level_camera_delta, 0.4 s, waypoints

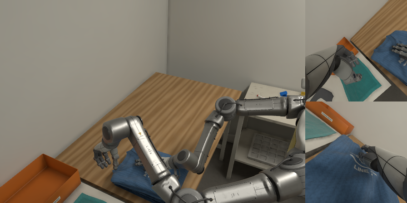R 2 1021 904, -23 97 11, -87 -25 43, 39, tips 30 105 101, 29 154 105, 5 166 110, -19 157 105. L -175 790 761, 16 98 -13, 77 -20 -61, 32, tips 15 -27 134, 25 -74 135, 7 -75 135, -11 -75 131. Base. Camera 1073, 0 54 84, 100 1 0

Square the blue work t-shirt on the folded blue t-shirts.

R500507500500500500499t500501499i500501499m500500500r500499500 L500500500500500500501t500500500i500501500m500501501r500500500 B500500500
